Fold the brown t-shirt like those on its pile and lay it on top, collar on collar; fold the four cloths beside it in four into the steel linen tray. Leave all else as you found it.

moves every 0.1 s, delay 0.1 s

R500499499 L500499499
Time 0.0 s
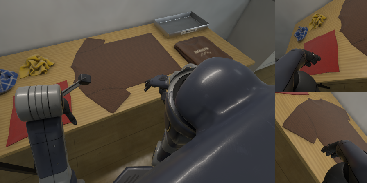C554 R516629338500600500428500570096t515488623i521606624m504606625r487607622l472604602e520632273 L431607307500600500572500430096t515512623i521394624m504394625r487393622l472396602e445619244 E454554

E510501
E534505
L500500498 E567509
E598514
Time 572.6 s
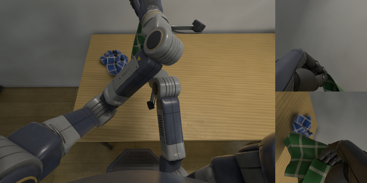C560 R507618351535557574410501543056t515512624i521582625m504582626r488582622l472584609e521626238 L502561366488561579515579441000t519451623i522442628m505459621r488453621l473452609e462609293 E500560

hold
hold
hold
hold
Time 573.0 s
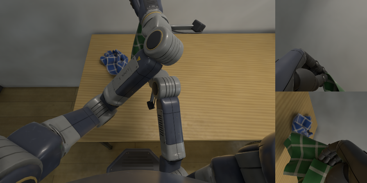C560 R507618351535557574410501543056t515512624i521582625m504582626r488582622l472584609e521626238 L502561366488561579515579441000t519451623i522442628m505459621r488453621l473452609e462609293 E500560

hold
hold
hold
hold
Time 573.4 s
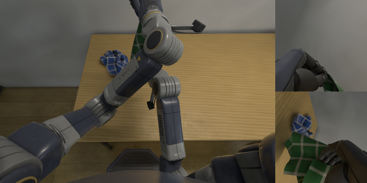C560 R507618351535557574410501543056t515512624i521582625m504582626r488582622l472584609e521626238 L502561366488561579515579441000t519451623i522442628m505459621r488453621l473452609e462609293 E500560

hold
hold
hold
hold
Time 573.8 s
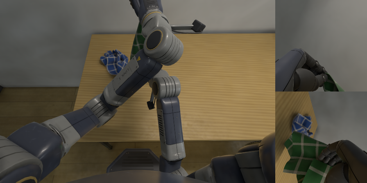C560 R507618351535557574410501543056t515512624i521582625m504582626r488582622l472584609e521626238 L502561366488561579515579441000t519451623i522442628m505459621r488453621l473452609e462609293 E500560

hold
hold
hold
hold
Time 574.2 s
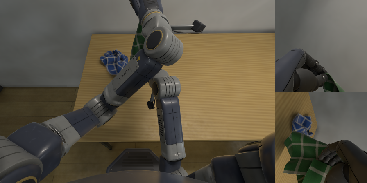C560 R507618351535557574410501543056t515512624i521582625m504582626r488582622l472584609e521626238 L502561366488561579515579441000t519451623i522442628m505459621r488453621l473452609e462609293 E500560

hold
hold
hold
hold
